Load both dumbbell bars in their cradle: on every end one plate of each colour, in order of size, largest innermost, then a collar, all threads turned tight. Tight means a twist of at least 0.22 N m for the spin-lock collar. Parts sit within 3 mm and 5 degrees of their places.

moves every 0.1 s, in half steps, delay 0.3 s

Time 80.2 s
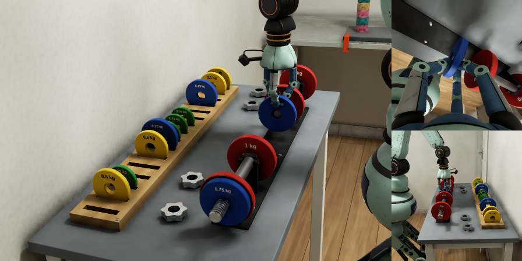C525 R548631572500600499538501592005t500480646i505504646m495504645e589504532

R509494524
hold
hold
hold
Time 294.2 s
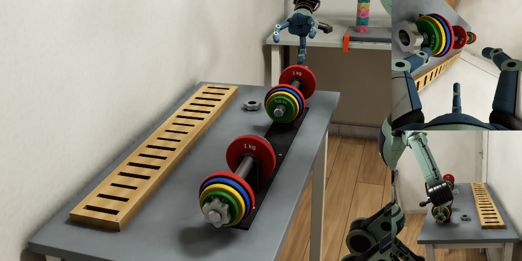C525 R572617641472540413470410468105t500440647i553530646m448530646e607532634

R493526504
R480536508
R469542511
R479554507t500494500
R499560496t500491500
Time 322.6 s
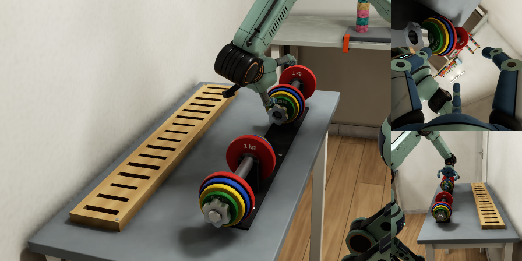C525 R543616572540541582501410544105t500440647i553530646m447531646e574531551

hold
R506512497
R514524495
R531528489
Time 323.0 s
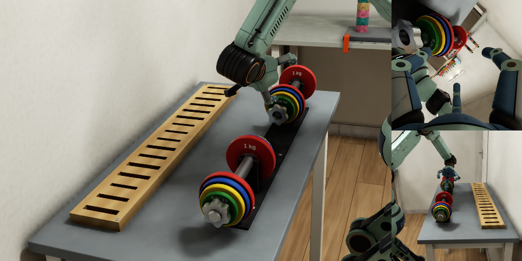C525 R544616573540540582500410543105t500440647i553530646m447531646e574531552

R543530484
R536542488
R518556496t500490499
R493558507t500488499
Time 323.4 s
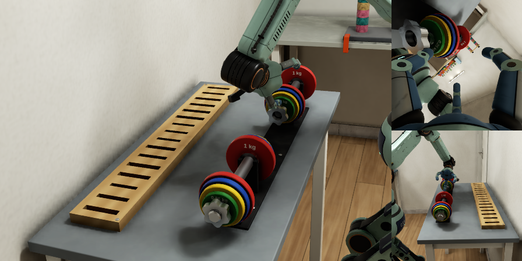C525 R548621572540540582500410543100t500447647i553530646m447531646e574531550

R469552516t500488499
R449534522
R443510524
R451484524t500505501
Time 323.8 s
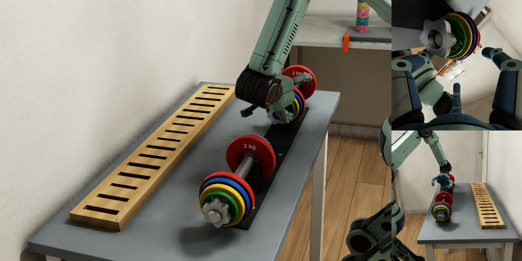C525 R552631571540540582499410544108t500436646i553530646m447531646e569538548

R463462519t500507501
R483448511t500509501
R504442502t500511501
R530448491t500511501
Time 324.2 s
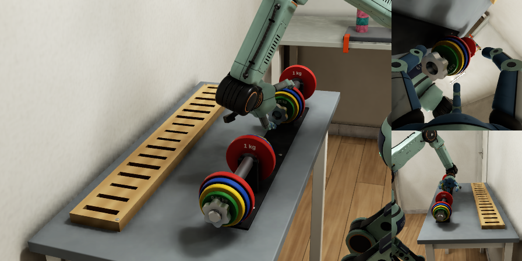C525 R541632576541540582500410544112t500430645i553530646m447531646e566540551

R551462484t500510501
R561488480
R556514480t500499501
R539536485t500496500
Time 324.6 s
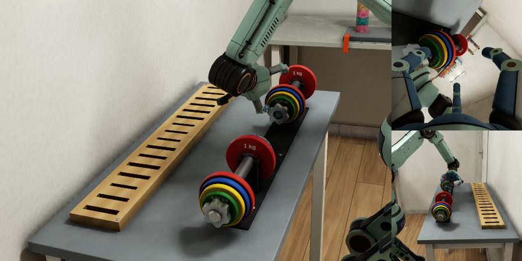C525 R542621575540541582502410544103t500443646i553530646m447531646e572532552

R524552493t500491500
R501560504t500487500
R474558514t500486500
R451540522t500490499
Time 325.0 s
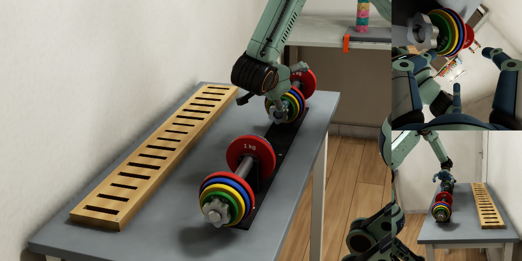C525 R553624572540540582500410544098t500451647i553530646m447531646e573532549

R443518524
R449490524t500503500
R459468520t500506501
R476450512t500509501
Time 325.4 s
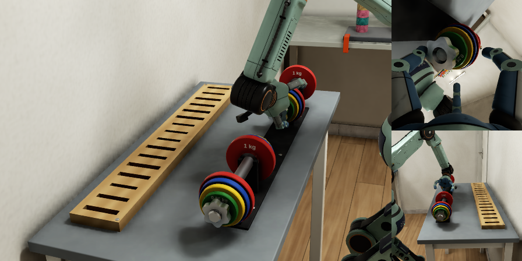C525 R547634574541540582499410544111t500431646i553530646m447531646e567540549

R496442504t500511501
R524444493t500512501
R547458485t500510501
R560482481t500505501
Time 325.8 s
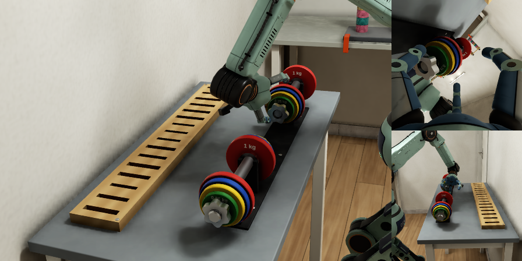C525 R539627578540540582501410543110t500432646i553530646m447531646e568537553

R557506481
R543530484t500498500
R529550489t500493500
R506560500t500489500
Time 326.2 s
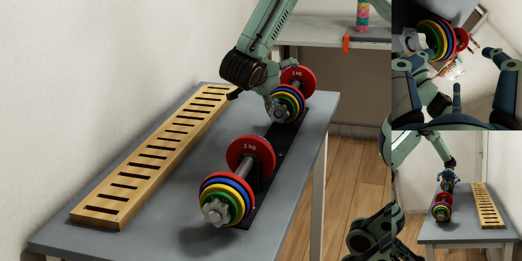C525 R548620575540540582501410544101t500446647i553530646m447531646e574530552

R483560511t500486500
R457546519t500488499
R440526524t500495499
R443496524t500502500
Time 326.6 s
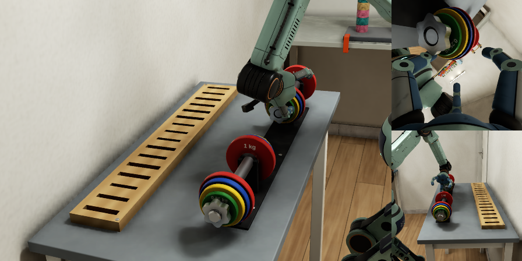C525 R554630573541540582499410544102t500444647i553530646m447531646e570535549

R454472522t500505501
R473454515t500508501
R493444507t500510501
R518444496t500512501
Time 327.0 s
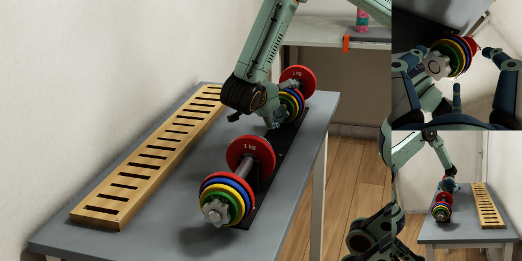C525 R543633578541540582500410544112t500430645i553530646m447531646e566540552

R537450489t500511501
R537458489t500507501
R519468493t500501501
R503482497t500497500
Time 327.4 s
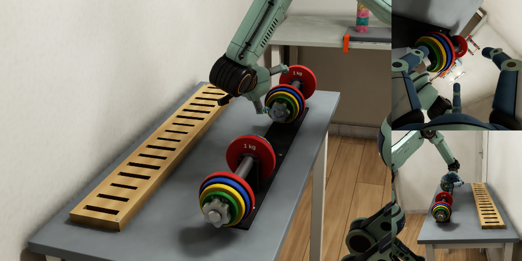C525 R541622579540541582502410543104t500441646i553530646m447531646e572532554

Rt500496500
hold
hold
R530510488
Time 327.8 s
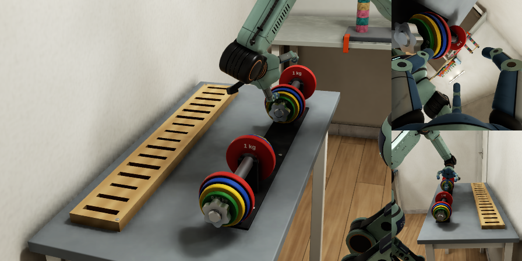C525 R545616578540540582501410544104t500442647i553530646m447531646e575529554

R556522477
R540526484
R510530496
R503540500
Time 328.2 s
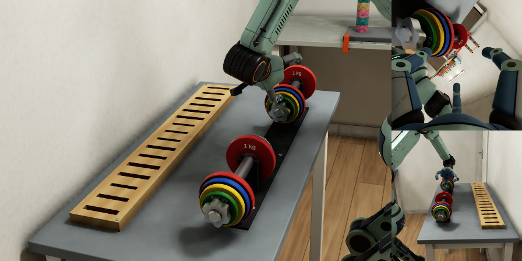C525 R551618575540540582500410543105t500440647i553530646m447531646e576528553

R507550499
R496558507t500493499
R474556514t500492499
R453538520
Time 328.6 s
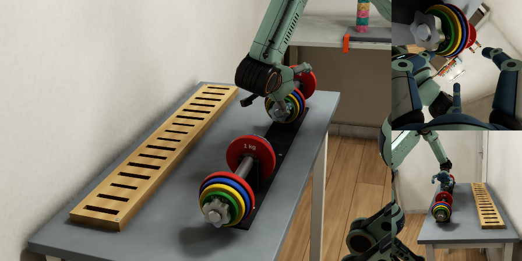C525 R554626574540540582499410544102t500445647i553530646m447531646e573531550

R443516524
R449488524t500504501
R459466520t500506501
R477450514t500509501
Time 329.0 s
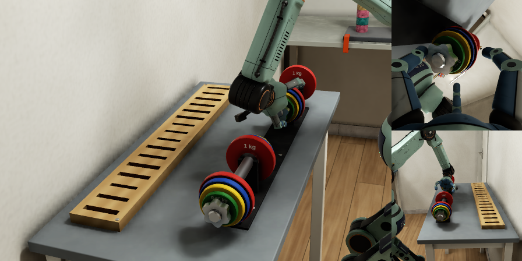C525 R547635578541540582499410544110t500432645i553530646m447531646e567539551

R498442504t500512501
R524446493t500512501
R544456485t500509501
R557480481t500504501
